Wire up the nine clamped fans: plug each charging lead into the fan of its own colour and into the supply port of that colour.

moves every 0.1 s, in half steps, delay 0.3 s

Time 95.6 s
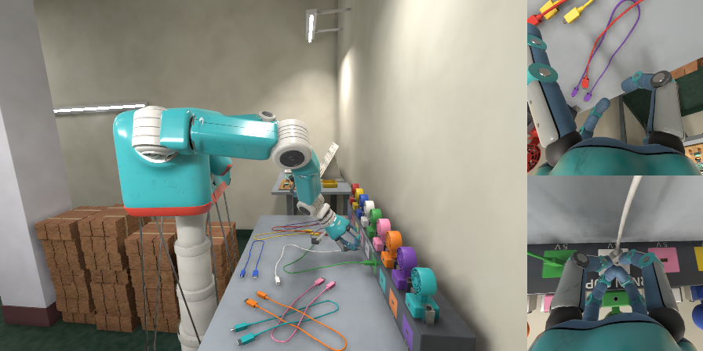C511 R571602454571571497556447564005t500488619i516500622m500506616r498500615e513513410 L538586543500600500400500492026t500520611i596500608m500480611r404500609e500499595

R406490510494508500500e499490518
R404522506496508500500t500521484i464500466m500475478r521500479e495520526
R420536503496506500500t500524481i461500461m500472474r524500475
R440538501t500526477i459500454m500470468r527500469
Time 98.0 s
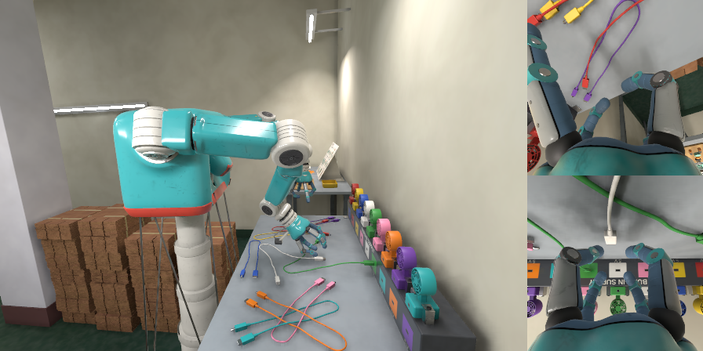C511 R540602456570571490560450563043t500471624i527500623m500527623r473500623e513512414 L538585543500600500400500492026t500520611i596500608m500480611r404500609e499499595

Rt500497501
hold
R498502500498500500500
R496528500492500502500
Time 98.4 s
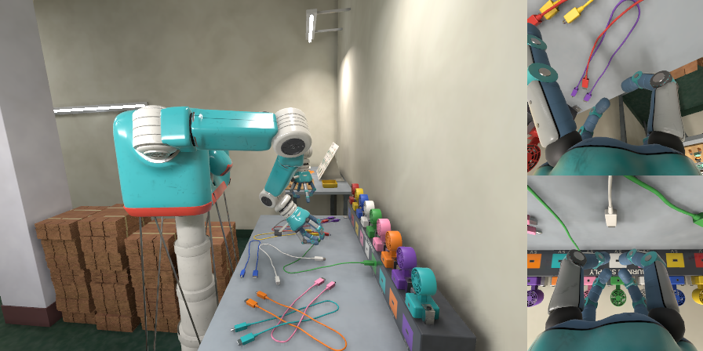C511 R540596456570571490560450563020t500482621i515500620m500515620r485500620e513506414 L538586543500600500400500492026t500520611i596500608m500480611r404500609e500499595

R496554498486500503500
R496560498488500503500
R498550500494500500500i499500500m500499500r501500500
R498534500t500507497i489500496m500490496r510500496
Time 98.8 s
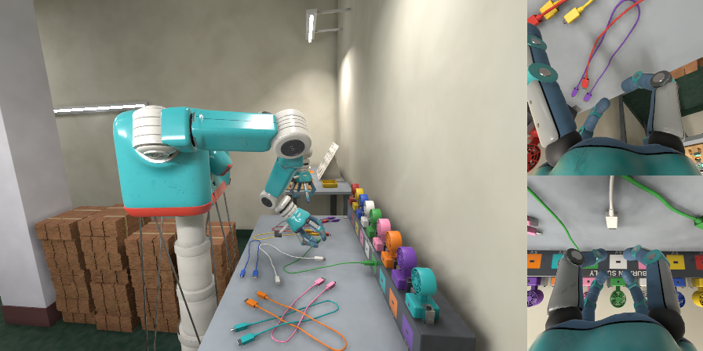C511 R540598456570571488560452564034t500476623i524500623m500524623r476500623e513508415 L538585543500600500400500492026t500520611i596500608m500480611r404500609e500499595

R498520498t500502500i498500500m500498500r502500500e494518510
Rt500509497i487500495m500487495r513500495
R498502498t500514494i482500491m500481490r519500490
Rt500523486i470500479m500469478r531500478
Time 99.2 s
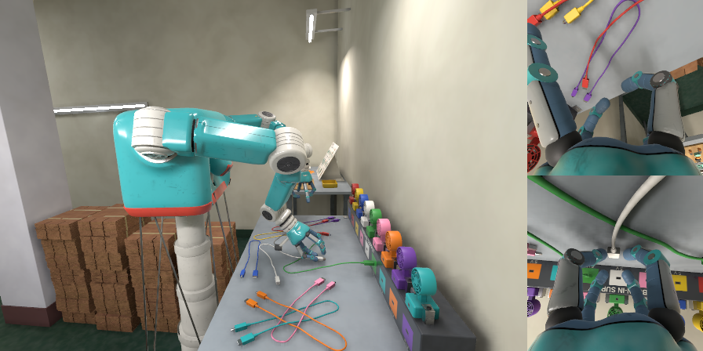C511 R540609456569570484560456567032t500477623i522500623m500522623r478500623e511518418 L538585543500600500400500492026t500520611i596500608m500480611r404500609e500499595

Rt500531474i461500461m500466465r534500465
R500494498t500531474i461500459m500471470r528500471
R500482498t500530476m500472472r527500473
R500466498t500527480i461500462m500474475r525500476
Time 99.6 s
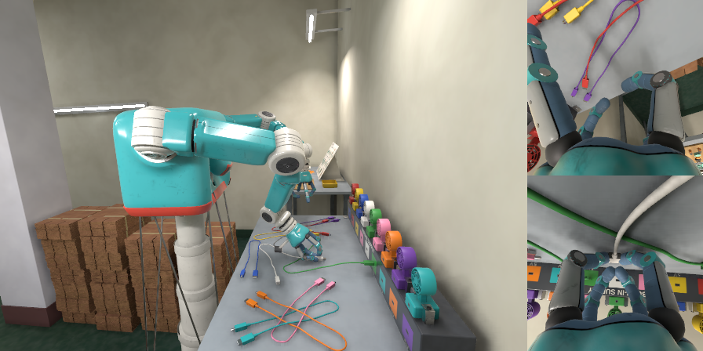C511 R540611456569571484560456567010t500483621i515500621m500506615r495500615e511518419 L538585543500600500400500492026t500520611i596500608m500480611r404500609e500499595

R498452500t500521486i465500471m500479483r520500483
R498458500t500516491i471500479m500485489r514500490
R500478500t500510495i478500486m500492495r507500496
Rt500510496m500493496r506500497
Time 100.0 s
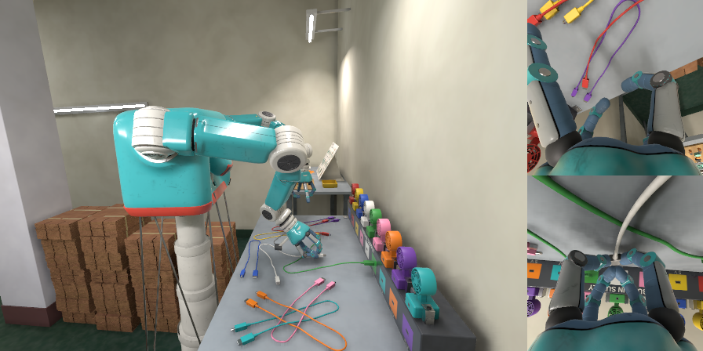C511 R540607456569571484560456567007t500485619i516500621m500505615r496500614e511515418 L538586543500600500400500492026t500520611i596500608m500480611r404500609e500499595

Rt500511495m500492495r507500496
hold
R508488500502500500500t500513493i479501487m500491494
R528476499506498498500e505474486
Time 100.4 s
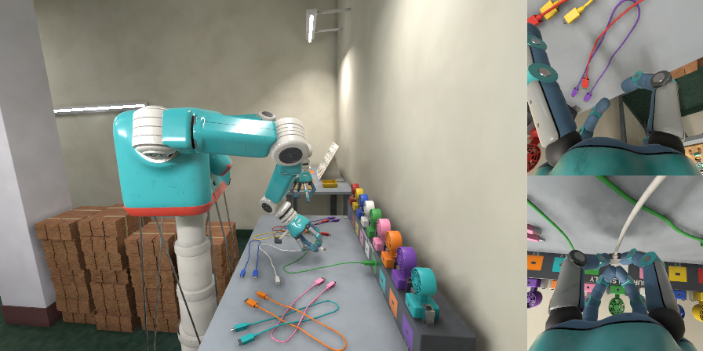C511 R540602456569571484560456567010t500483620i516500621m500506616r495500615e512512417 L538585543500600500400500492026t500520611i596500608m500480611r404500609e500499595

R558478500512496497500e505478480
R586494498516494497500e505496468
R596508496518494497500e503512466
R592514492518494497500t500515491i477501484m500488492r510500493e501520472
